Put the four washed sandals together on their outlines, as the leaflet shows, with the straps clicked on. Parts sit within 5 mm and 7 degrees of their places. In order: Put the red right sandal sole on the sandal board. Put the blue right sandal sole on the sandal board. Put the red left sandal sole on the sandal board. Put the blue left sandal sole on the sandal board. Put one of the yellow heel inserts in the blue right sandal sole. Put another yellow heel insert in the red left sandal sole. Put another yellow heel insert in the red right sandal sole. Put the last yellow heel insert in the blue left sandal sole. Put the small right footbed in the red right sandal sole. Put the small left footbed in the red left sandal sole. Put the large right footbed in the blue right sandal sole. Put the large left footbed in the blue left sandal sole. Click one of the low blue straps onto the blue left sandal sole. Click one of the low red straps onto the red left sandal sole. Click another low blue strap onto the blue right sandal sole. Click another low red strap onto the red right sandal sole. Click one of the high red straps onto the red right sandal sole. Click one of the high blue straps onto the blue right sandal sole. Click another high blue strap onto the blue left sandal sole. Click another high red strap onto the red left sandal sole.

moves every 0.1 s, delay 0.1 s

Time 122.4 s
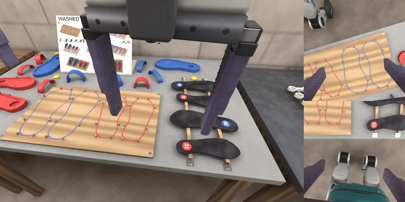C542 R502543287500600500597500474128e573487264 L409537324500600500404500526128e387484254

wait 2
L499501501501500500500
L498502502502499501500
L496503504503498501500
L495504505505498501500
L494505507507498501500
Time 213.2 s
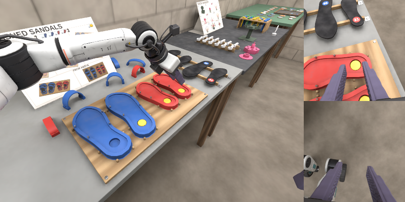C542 R583582276500600500597500474053e632525220 L525584377549579538561500421035e429535316

L449498461493500508500
L448502460493501509500
L449502460493501509500
L449502460492500509500
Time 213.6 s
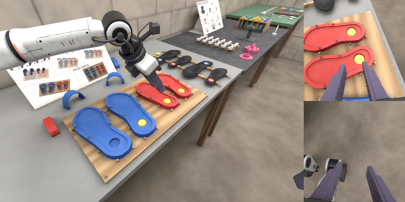C542 R583582276500600500597500474053e632525220 L503583360539587530561500421035e411531311

L448501460492500509500e468492481
L448501460492500509500
L448501460492500509500
L448501460492500509500
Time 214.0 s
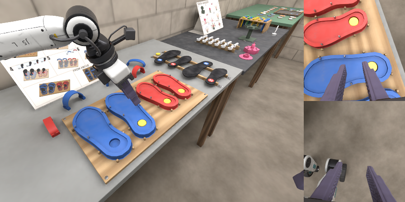C542 R583582276500600500597500474053e632525220 L481583343528594521561500421035e395529302

L448501460493500509500
L448501461493501510500
L448500460492501510500
L448500460492500509500
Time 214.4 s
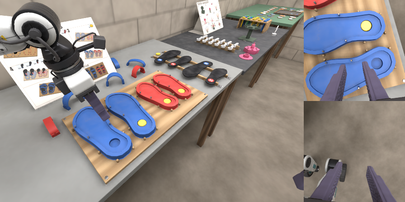C542 R583582276500600500597500474053e632525220 L459583326515598512561501421035e382530290

L449500461492500509500
L455500466493500508500
L464500472494500507500
L475500480496500505500
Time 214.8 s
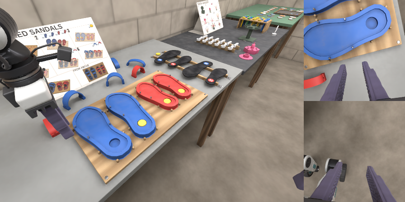C542 R583582276500600500597500474053e632525220 L439583310504600503561500421035e372533276

L484500488497500503500
hold
L498501499
hold
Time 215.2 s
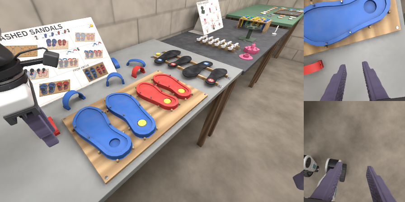C542 R583582276500600500597500474053e632525220 L433583306501600500561499421035e369535270

hold
B500500499
B500500489
B500500472
R501500499 L501499500 B500500455
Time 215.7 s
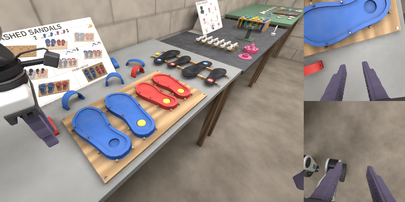C542 R583582276500600500597500474053e632525220 L433583306501600500561499421035e369535270

B500500445
L501500500 B500500444
B500500452
B500500467
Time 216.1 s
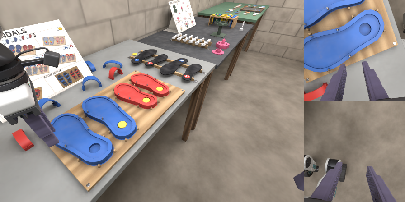C542 R583582275500600500597500474053e632525220 L433583306500600499561499421035e369535270

B501500485
R499500501 L499500500 B506500493
L499500500 B516500489
B528500479
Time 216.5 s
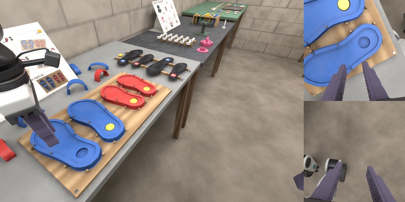C541 R583582276500600500597500474053e632525220 L433583306500600500561499421035e369535271

B539499470
R501501500 B548498462
B555498455
L501500501 B560497451
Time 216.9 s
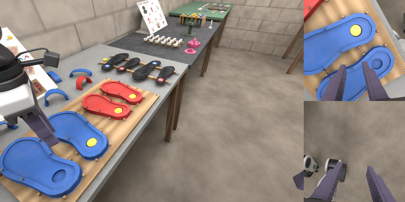C541 R583582276500600500597500474053e633525220 L433583306501600500561499421035e369535270

B564497449
B565497447
B565497447
B562497450
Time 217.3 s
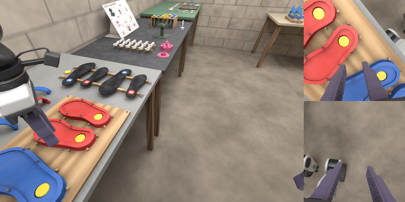C542 R583582275500600500597500474053e632525220 L433583306500600499561499421035e369535270

B557497454
B550498459
B542498466
B533499474
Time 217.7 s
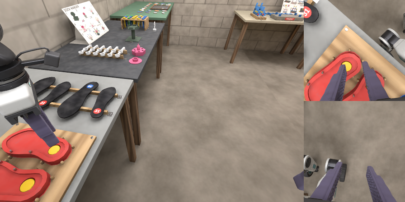C542 R583582275500600500597500474053e632525220 L433583306500600499561499421035e369535270

B522500482
R499499500 L499500498 B510500491
B502500500
B500500508
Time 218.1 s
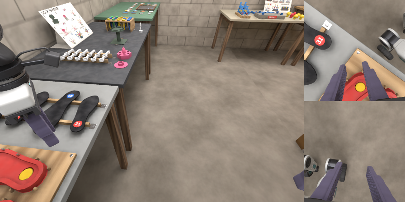C542 R583582275500600500597500474053e632525220 L433583306500600499561499421035e369535270

B501500514
B503500520
B504500525
L499500500 B505500531
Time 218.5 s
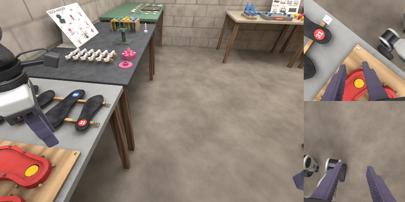C542 R583582276500600500597500474053e632525220 L433583306500600500561499421035e369535270

B505500538
R500500501 B506501544
B506501549
B507500554
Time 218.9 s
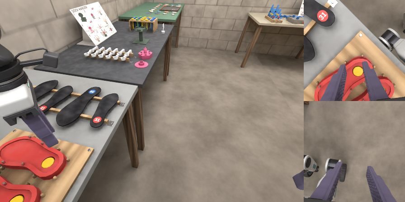C542 R583582276500600500597500474053e632525220 L432583306500600500561500421035e369535270

B507500558
B508500563
R499500500 B508501567
L499500500 B509501571
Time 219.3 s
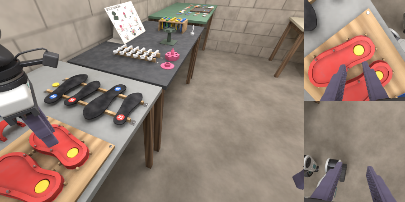C542 R583582276500600500597500474053e632525221 L432583306500600500561499421035e369535270

B509501574
B510500577
B510500579
R500500501 B510501581
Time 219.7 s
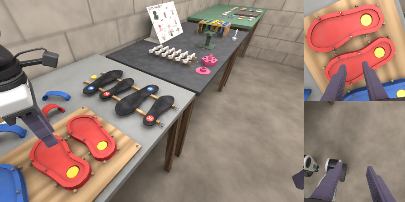C542 R582582276500600500597500474053e632525221 L432583306501600500561499421035e369535270

B510501583
B510501584
B511501584
B511501584
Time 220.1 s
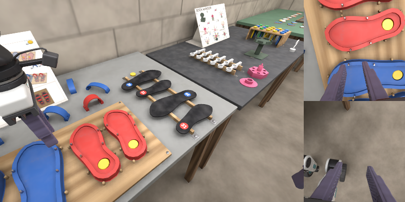C542 R582582276500600500597500474053e632525221 L432583306501600500561499421035e369535269

B510501584
B510501583
B510500582
B510500580
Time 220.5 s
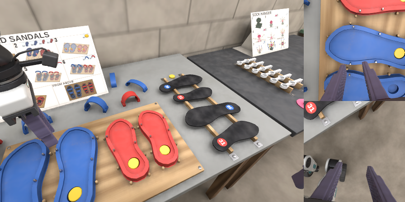C542 R582582276500600500597500474053e632525221 L432583306501600500561499421035e369535270

B510501577
B510501574
B509501572
B508500568
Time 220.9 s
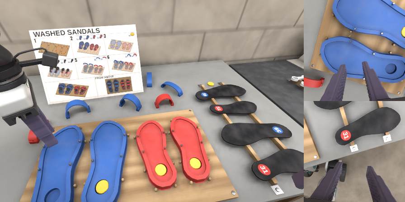C542 R582582276500600500597500474053e632525221 L432583306501600500561499421035e369535269

R500500499 B508500564
B507500559
B507501555
B506501550
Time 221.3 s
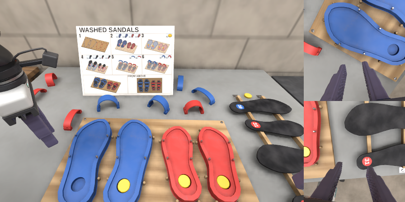C542 R582582276500600500597500474053e632525221 L432583306501600500561499421035e369535269

B506500544
L501500500 B505500539
R501500499 B504500533
B503500527
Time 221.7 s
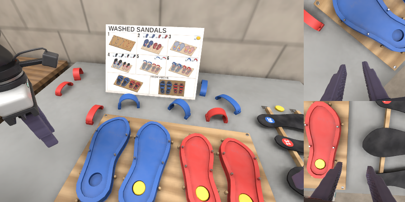C542 R582582276500600500597500474053e632525221 L432583306501600500561499421035e369535270

B502500521
B502500515
L501500500 B501500508
hold
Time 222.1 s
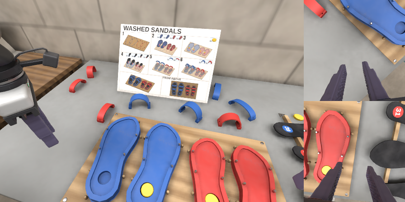C542 R583582276500600500597500474053e632525220 L433583306501600500561499421035e369535270

hold
hold
hold
R505501504499507500500
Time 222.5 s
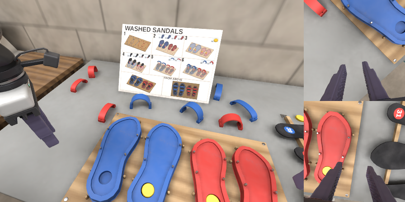C542 R583582276500600500597500474053e632525220 L433583306500600500561499421035e369535270

R511502510497516501500
R516503516496525502500
R520504520496532503500
R522505522496535503500
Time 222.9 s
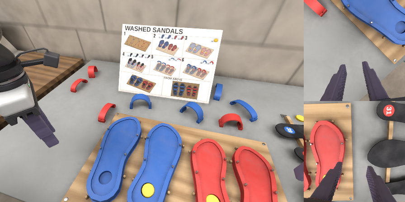C542 R587583280498600496588500453053e632526222 L433583306500600500561499421035e369535270

R522504523496536504500
R522504523496536505500e499500505
R522504524497536505500e499499504
R522504525499536505500e499500504
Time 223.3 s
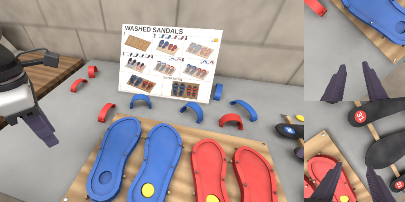C542 R596585290488599493551500414053e632527225 L433583306500600500561499421035e369535270

R523505525499536505500
R523504526500536505500
R523504526501536505500
R523504527502536505500
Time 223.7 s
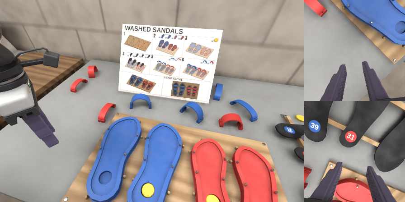C542 R606586301477597500498499400053e631527227 L433583306500600500561499421035e369535270

R523504527503536505500
R524504527503536505500
R525503527504536505500
R526504528505537504500e501500496
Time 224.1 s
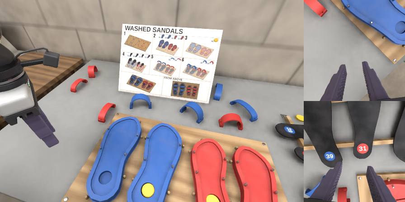C542 R616588313474595516446499416053e632529227 L433583306500600500561499421035e369535270

R527504528505537503500
R527503527506536502500
R527504526506536502500
R528504526506536501500
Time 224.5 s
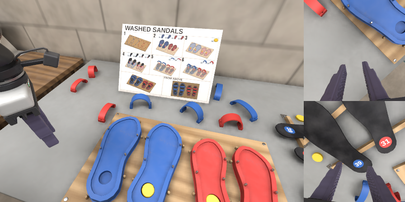C542 R628590325483592535410500457053e632530226 L433583306500600500561499421035e369535270

R527503526506535500500
R524502522506531500500
R520502518505526499500
R515502512504518499500
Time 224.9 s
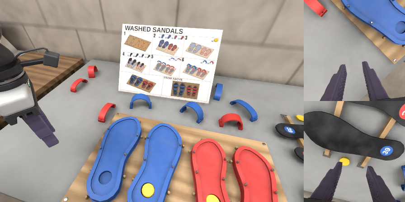C542 R640591335503588547400499507053e631530229 L433583306500600500561499421035e369535270

R508501507502510499500e498496505
R504500503501505499500
hold
hold
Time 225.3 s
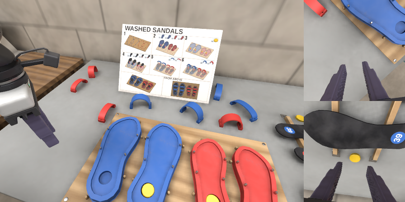C542 R644592339513587548403500526053e630529232 L433583306500600500561499421035e369535270

hold
R502506507
R504512514
R504518518
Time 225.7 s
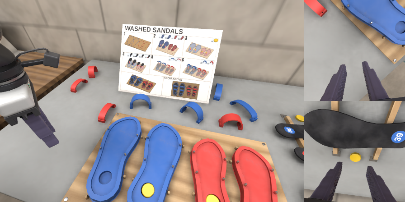C542 R645592340513586549403500526053e630529233 L433583306500600500561499421035e369535270

R504521517
R503522512
R502521507
R501517503
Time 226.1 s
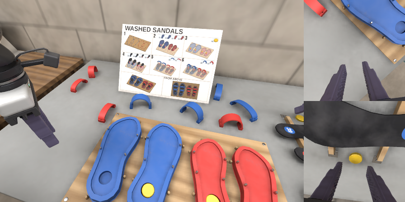C542 R646601347513587548403500526053e627533241 L433583306500600500561499421035e369535270

R500513501
R500506500
hold
R500500500
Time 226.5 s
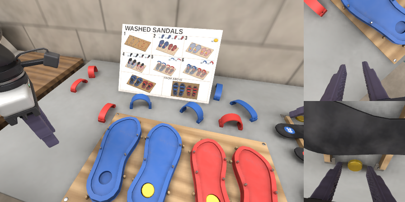C542 R646607348513587548403500526053e626535242 L433583306500600500561499421035e369535270

R500500500
R500500500500500500460
R500500500500500500460
R500500500500500500460
R500500500500500500460
